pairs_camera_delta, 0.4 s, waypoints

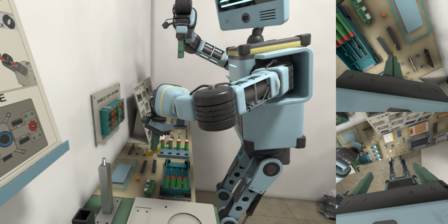R 62 -270 881, -3 95 31, 14 -30 94, 110. L -59 148 770, -17 96 21, -68 -27 68, 1. Base. Camera 458, 3 -95 -31

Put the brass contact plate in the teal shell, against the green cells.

R: position x=+0 y=+0 z=+0 | L: position x=+63 y=+25 z=-72 rotation rx=-2.4 ry=+31.4 rz=+11.2 grip=-1
